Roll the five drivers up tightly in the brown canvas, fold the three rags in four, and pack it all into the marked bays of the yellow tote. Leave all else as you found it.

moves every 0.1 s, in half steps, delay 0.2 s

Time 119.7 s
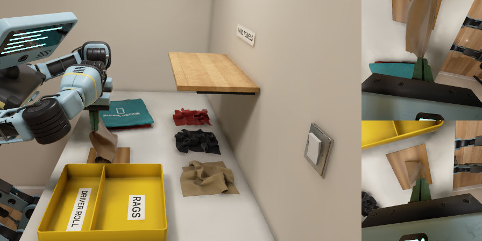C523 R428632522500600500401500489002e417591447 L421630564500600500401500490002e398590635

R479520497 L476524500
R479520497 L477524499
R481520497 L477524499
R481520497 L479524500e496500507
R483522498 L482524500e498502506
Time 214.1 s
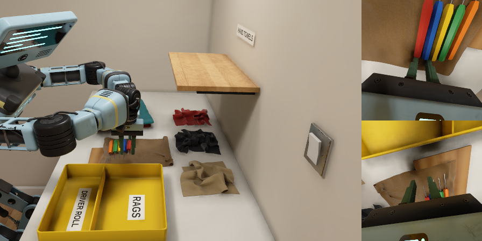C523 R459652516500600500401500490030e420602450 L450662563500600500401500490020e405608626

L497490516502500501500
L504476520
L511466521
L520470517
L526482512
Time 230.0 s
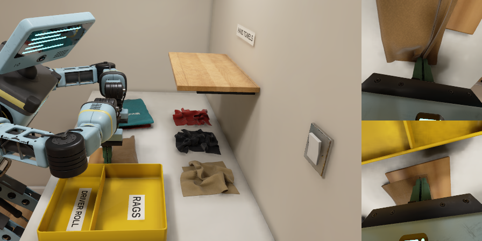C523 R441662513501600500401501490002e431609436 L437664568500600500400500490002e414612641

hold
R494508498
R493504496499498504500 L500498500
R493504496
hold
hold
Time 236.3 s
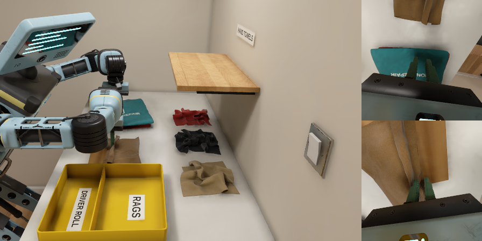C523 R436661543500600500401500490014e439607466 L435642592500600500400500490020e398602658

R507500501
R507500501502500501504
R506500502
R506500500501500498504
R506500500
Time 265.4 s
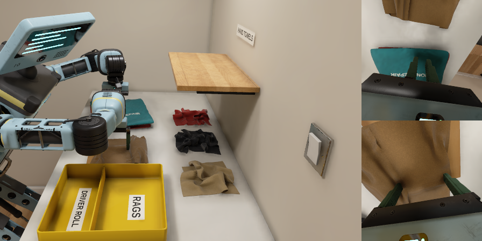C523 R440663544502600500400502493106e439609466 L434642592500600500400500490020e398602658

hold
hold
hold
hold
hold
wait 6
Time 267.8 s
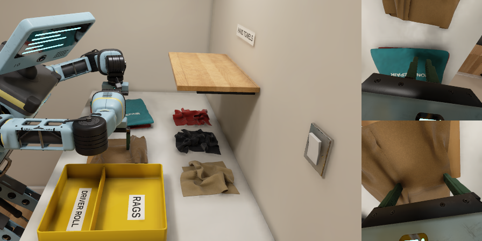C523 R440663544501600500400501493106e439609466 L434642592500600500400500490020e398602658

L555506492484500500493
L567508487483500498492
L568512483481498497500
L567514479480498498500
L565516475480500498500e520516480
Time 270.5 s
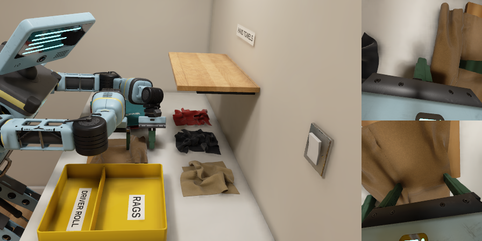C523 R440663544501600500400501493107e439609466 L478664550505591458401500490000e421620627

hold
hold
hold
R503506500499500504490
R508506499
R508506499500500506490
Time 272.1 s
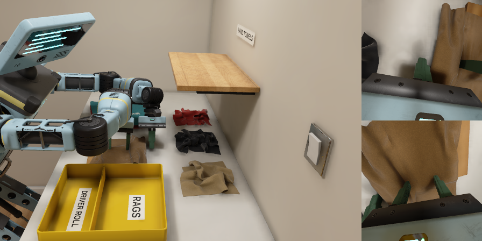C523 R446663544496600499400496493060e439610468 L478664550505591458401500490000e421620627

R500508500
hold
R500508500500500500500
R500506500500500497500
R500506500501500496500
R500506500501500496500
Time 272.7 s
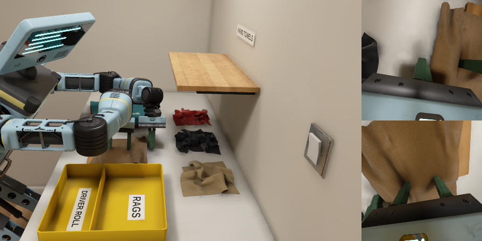C523 R446663544497600500400497493060e439610467 L478664550505591458401500490000e421620627

R500506500500500494500
R500506500500500494500
hold
hold
R500504500498500499500
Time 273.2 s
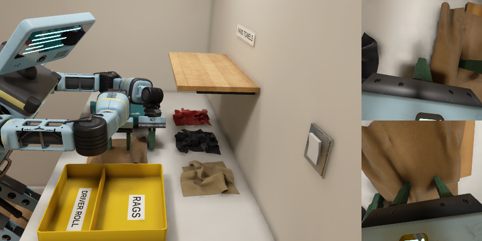C523 R446663544502600500400502493060e439610467 L478664550505591458401500490000e421620627

hold
hold
hold
hold
L497502500
L494502500
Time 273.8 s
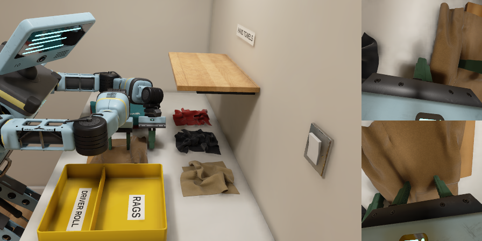C523 R446663544503600500400503493060e439610467 L478664550504591458401500490000e421620627

L494502500
L494502500
L494500500499500502500
L496500499
L496498499
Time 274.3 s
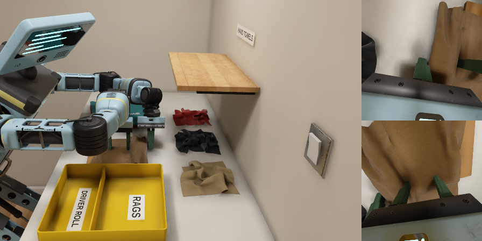C523 R446663544503600500400503493060e439610467 L477664550505591458401500490000e420620628

L496496499
L494494500
L494496500
L496496499
L496498499
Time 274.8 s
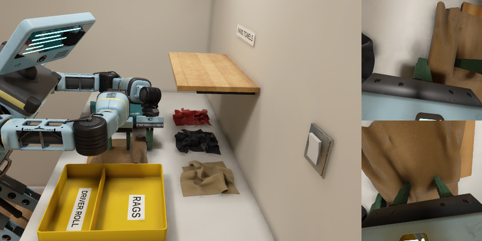C523 R446663544503600500400502493060e439610467 L476663550504591458401500490000e420620628

L494498500
L494500500
L494500500
L493500499
L493500499
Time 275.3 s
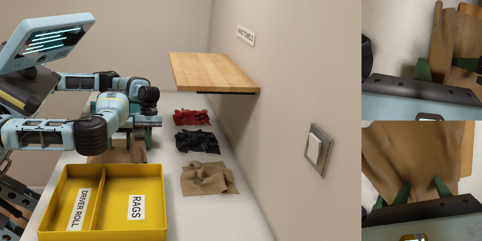C523 R446663544502600500400502493060e439610467 L474662550504591458401500490000e419620629

L493500499
hold
hold
hold
hold
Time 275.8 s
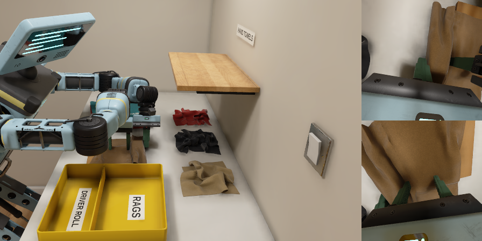C523 R446663544502600500400502493060e439610467 L473662550504590458401500490000e419620630

hold
hold
hold
R499506502501500498504
R497506500
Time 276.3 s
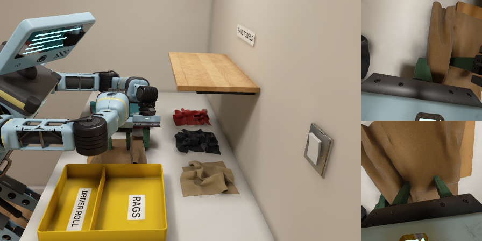C523 R446663544502600500400502493060e439610467 L473662550504591458401500490000e419620630

R496506499500500500504
R494506500
R494506500500500497503
R494506500
R496506499501500498504
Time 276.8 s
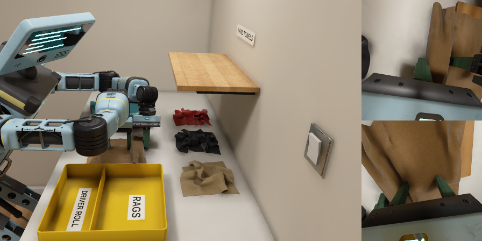C523 R446663544502600500400502493067e439610467 L473662550504591458401500490000e419620630

R493506499
hold
R497506500498500499500
hold
hold
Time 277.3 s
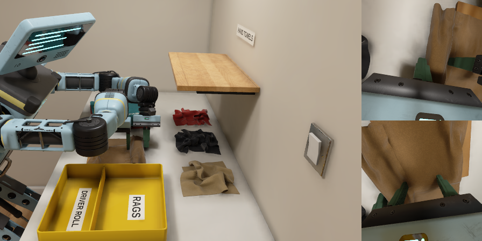C523 R445663544503600501400503493074e439610466 L473662550504591458401500490000e419620630

R498506499501500498504
hold
R496506499498500499504
R496508499
R496506499500500500504
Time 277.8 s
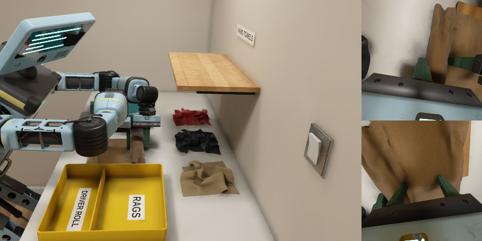C523 R444663544503600501400503493077e439610466 L473662550504591458401500490000e419620630

R496506499
R493506499498500499504
hold
R496508499
R496508499
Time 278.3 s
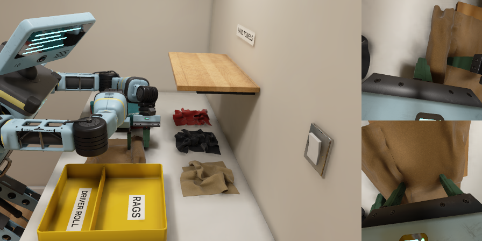C523 R443663544503600500400503493088e439610466 L473662550504591458401500490000e419620630

hold
hold
hold
R498506499500500500497
hold
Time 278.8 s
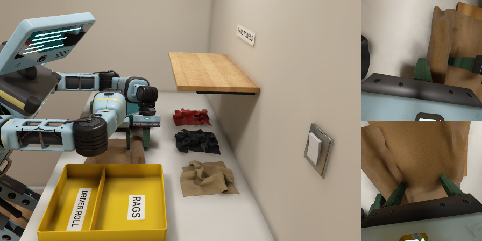C523 R443663544503600500400503493088e439610466 L473662550504591458401500490000e419620630

R500504500500498500497
R500502500500498503500
R498498499500500503497
R498494499500500503500
R497490500
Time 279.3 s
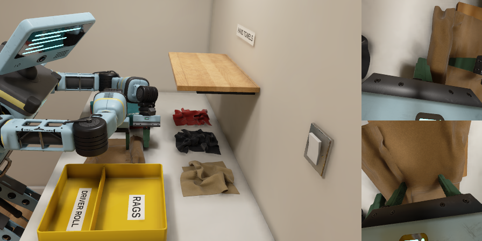C523 R443663544502600500400502493082e439610466 L473662550504591458401500490000e419620630

R499492502499500502500
hold
hold
hold
R498482496500498500496
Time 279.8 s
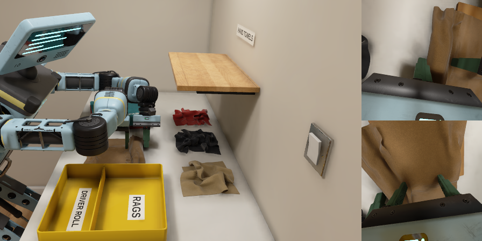C523 R442661544500600500400500493079e439610467 L473662550504591458401500490000e419620630

R495466490500496500486
R490462481500496500500
R483468471500496500474
R473476461
R464486450500500500476
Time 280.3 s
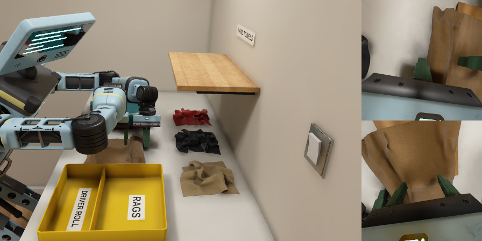C523 R441656542500600500400500491079e439607465 L473662550504590458401500490000e419620630

R457492443e488492444
R454496441499500502492e485490444
R455500445
R457506449500500500493
R459514450
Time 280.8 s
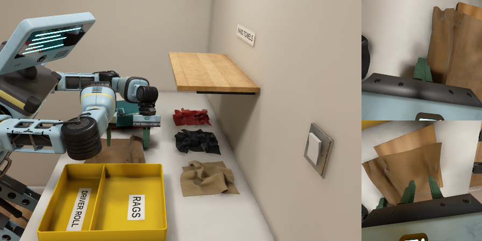C523 R432652528500600500401500490033e436604451 L473662550504590458401500490000e419620630

R457516452499500502496
R465516461
R476514473
R488508487
hold
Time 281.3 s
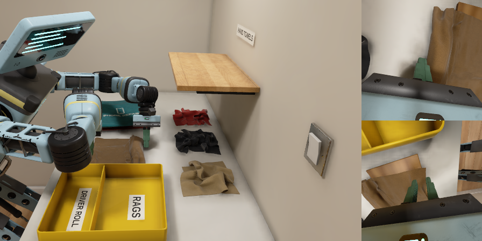C523 R421655515500600500401500490022e432607439 L473662550504590458401500490000e419620630

hold
L509496505501500498500
L515488513504500498510
L513468530508500499508
L504450546513500501506
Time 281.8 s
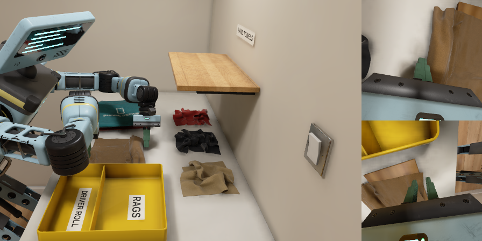C523 R419656513500600500401500490022e432607437 L473662550504591458401500490000e419619630

L492450554517498502500
L479460551519500503505
L459470549519500503500
L442474548520500502505
L429480539520500502500e478472540
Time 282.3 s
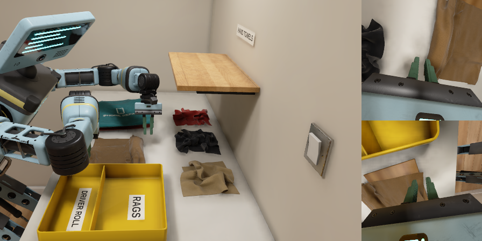C523 R419656513500600500401500490022e432607437 L473652562503595470401500490015e418612633

Re498498499 L425486528519500503500e484472531
L427494513517500502500e487478518
R503500500 L431498500514500499500
R503506500 L427510495513500501500
R504506501500500500497 L427510492513500501500
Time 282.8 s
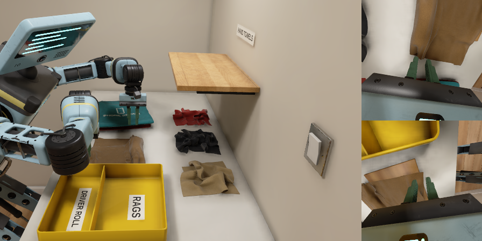C523 R419656513500600500401500490022e432607437 L454646570503599486401501489020e413605642

R504506501500500500497 L427512492513500501500
R506506500 L429514490511500499500
R506506500 L433520492508500499500e502496494
R506508500 L437524490e501496496
R506510500 L438534491502500501500
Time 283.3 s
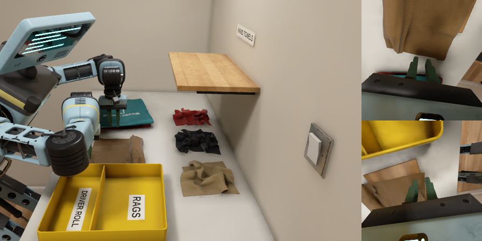C523 R421657513500600500401500490019e432608437 L435649568503600498401503489020e412603643

R506512500 L444540491
R506512500 L457540494
R506510500 L470530495
L484516497
hold
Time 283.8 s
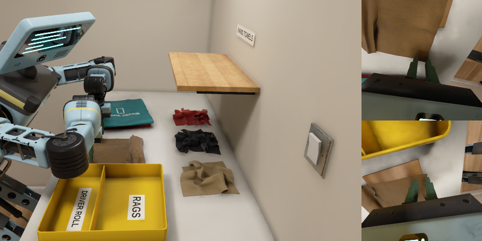C523 R422660513500600500401500490019e432610437 L419659565503600500401503489020e413606642

hold
R502502501 L500504500
L500508500
R504506501 L497512500
R506508500501500498500 L496514502
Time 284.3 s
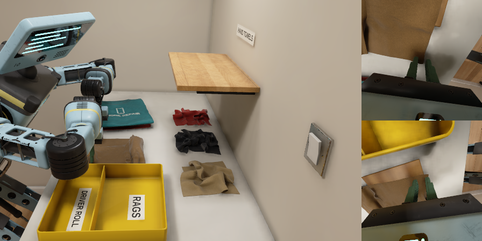C523 R423661513500600500401500490019e432610437 L417661565503600500401503489020e413607642

R504506501 L496512502502502501500
R503504500 L497508500
L498504499
hold
hold
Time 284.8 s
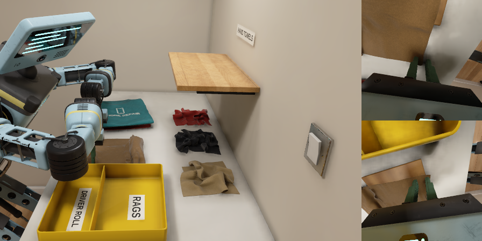C523 R424662513500600500401500490019e432611437 L417664565502600501401502490020e413609642

hold
R500502500 L500502500
R500504500 L500504500
R500506500 L500504500
R500506500 L500504500
R500504500 L500504500
R500506500 L500504500
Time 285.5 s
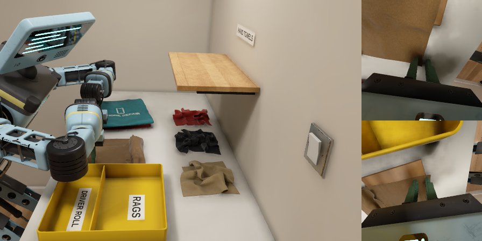C523 R424663514500600500401500490019e432612437 L416665565502600501401502490020e413610642

L500506500
hold
R500504500 L500504500
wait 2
R500504500500500500496 L502504501499500502496
R502506501
R504504501500500500496 L503504500500500500496
L504504501
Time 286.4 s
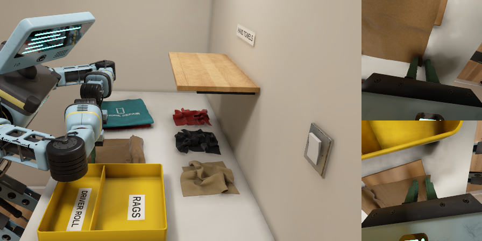C523 R424663513501600500401501490015e432612437 L417665565503600500401503490016e413610642

R504504501500500500497 L504504501500500500497
R504506501
R504506501500498500497 L503504500502500501497
R506504500 L504504501
L504506501
